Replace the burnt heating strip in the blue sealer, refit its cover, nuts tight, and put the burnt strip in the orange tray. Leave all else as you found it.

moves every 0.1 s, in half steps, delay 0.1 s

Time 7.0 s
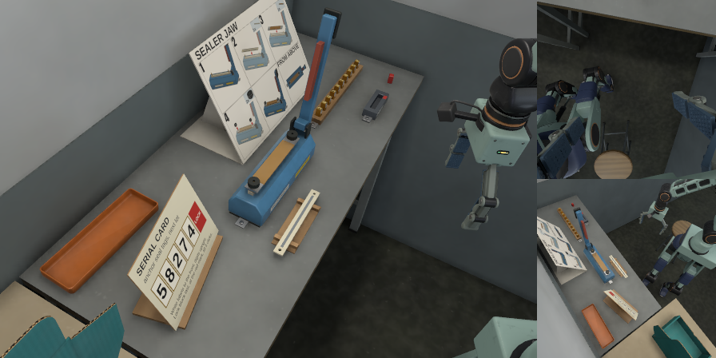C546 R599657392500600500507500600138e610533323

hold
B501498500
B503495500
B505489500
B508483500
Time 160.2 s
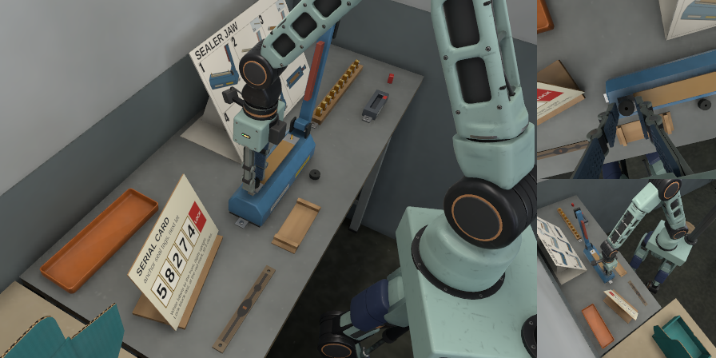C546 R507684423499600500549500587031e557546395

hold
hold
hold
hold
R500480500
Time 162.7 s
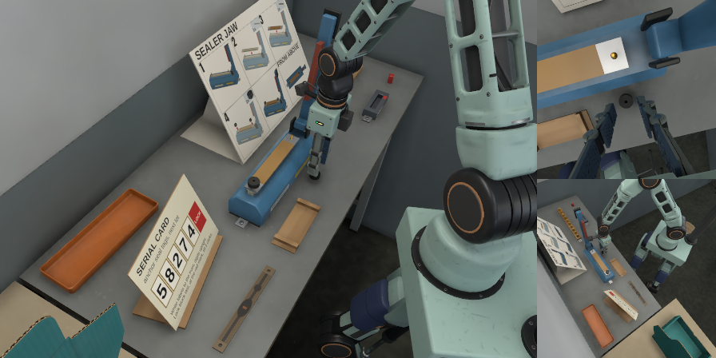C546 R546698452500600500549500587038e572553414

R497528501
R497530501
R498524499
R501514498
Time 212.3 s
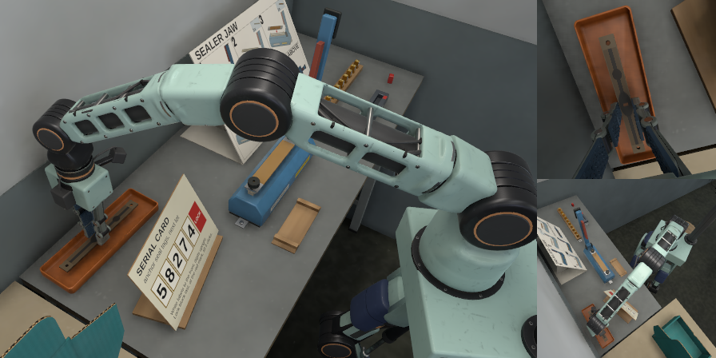C546 R429702395500600500586500449021e506595374

R502514501
R500512500
hold
hold
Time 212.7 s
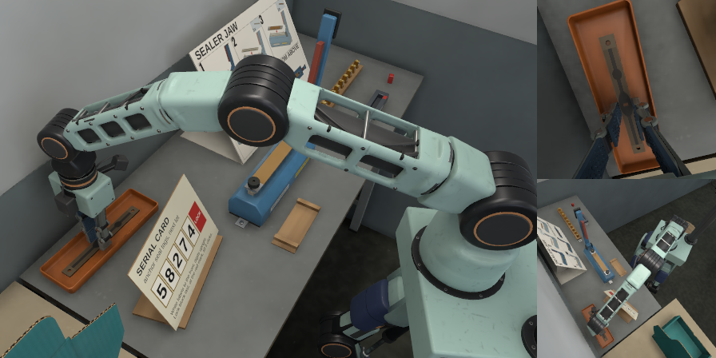C546 R429706395500600500586500449021e505597374

R500502500500500500510
R500498500
hold
hold
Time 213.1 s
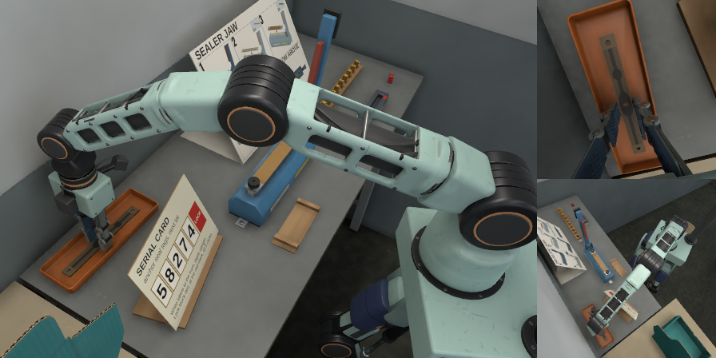C546 R429706395500600500586500449031e505597374

hold
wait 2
R500480500
R500460500500500500509
R508438498
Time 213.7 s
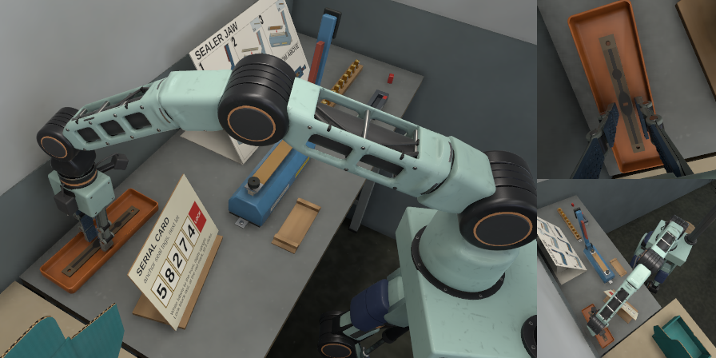C546 R429704395500600500586500449031e506595374

R518424497501500498519e523440500
R525408493
R529408494498500499519
R528410491
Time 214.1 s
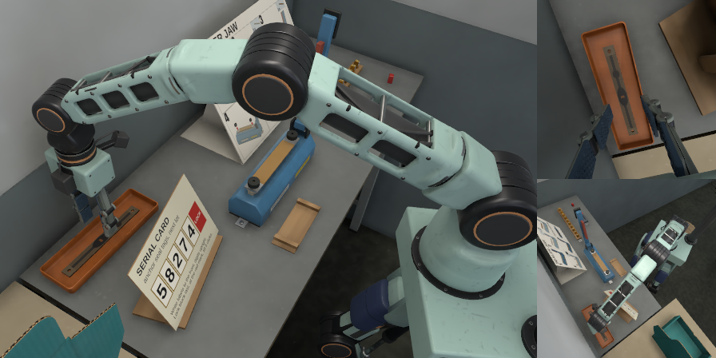C546 R432688394500600501586501449053e510583373

R527420493499502497511
R519438495
R514458496
R507482500
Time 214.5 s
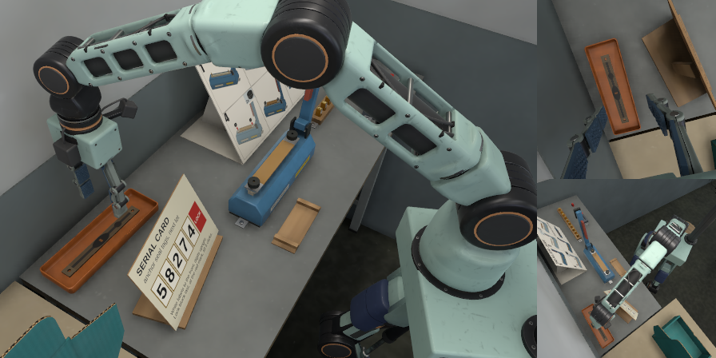C546 R438670393500600500586500449070e518570371

R502494501500500500500
hold
R500500500
hold
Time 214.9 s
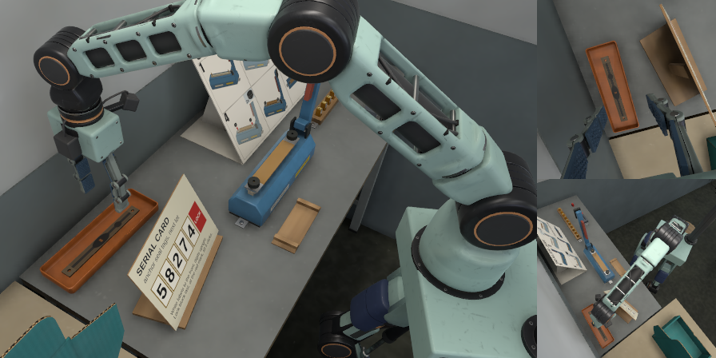C546 R439668393500600500586500449070e519568371

hold
hold
hold
hold
